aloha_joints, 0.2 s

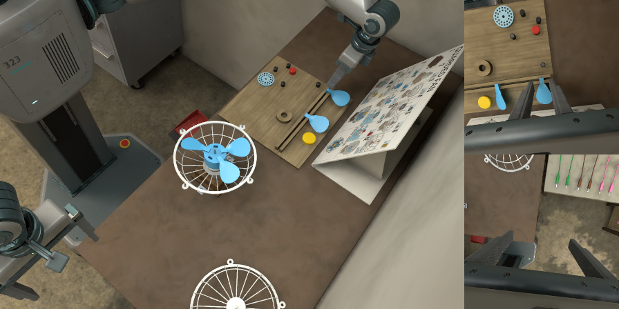R joints 104 52 -82 117 -73 103 -113, 508 -268 237, 0 0 -100, 0 -100 0, 128. L joints 100 56 -107 62 100 -95 5, 626 589 84, -18 0 -98, -2 100 0, 35. Torso joints 639. Base. Camera 841 -210 952, -29 40 -87, 78 63 3
[1.737, 0.986, -1.865, 1.074, 1.739, -1.653, 0.083, 0.27, 1.821, 0.905, -1.422, 2.035, -1.272, 1.805, -1.965, 1.00, 0.639, 0.000, 0.000, 0.000]

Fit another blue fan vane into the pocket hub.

[1.726, 0.987, -1.865, 1.075, 1.738, -1.643, 0.083, 0.24, 1.821, 0.905, -1.422, 2.035, -1.272, 1.805, -1.965, 1.00, 0.639, 0.000, 0.000, 0.000]
